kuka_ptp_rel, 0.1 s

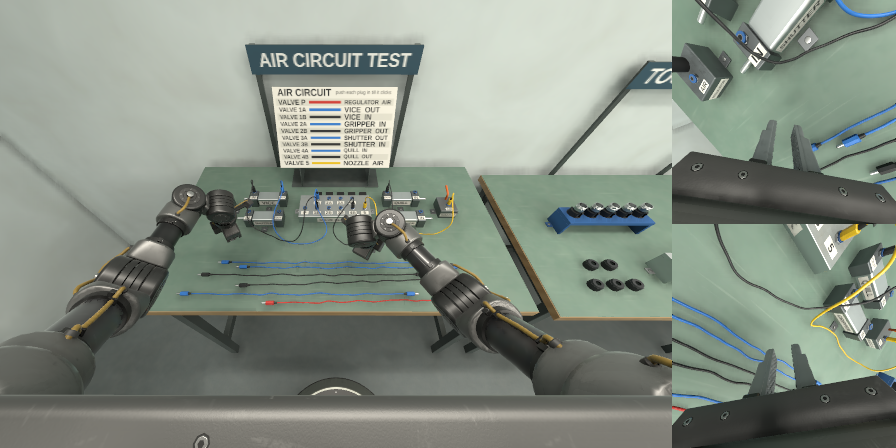R joints 35 4 -39 73 -58 -95 37, 580 -129 84, 36 -32 -88, 73 -49 48, 22. L joints 42 24 -26 60 -65 -70 19, 632 372 80, 23 24 -94, -79 -52 -33, 22. Torso joints 937. Base. Head 0 52. Camera 126 1 776, 62 0 -78, 0 -100 0

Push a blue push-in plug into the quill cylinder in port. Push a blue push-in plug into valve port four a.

R: PTP_REL {A1 1.64, A2 0.38, A3 -0.08, A4 -5.61, A5 -1.93, A6 -1.00, A7 -5.21}
L: PTP_REL {A1 1.00, A2 -1.80, A3 -4.04, A4 -3.11, A5 -0.53, A6 -3.80, A7 -2.52}
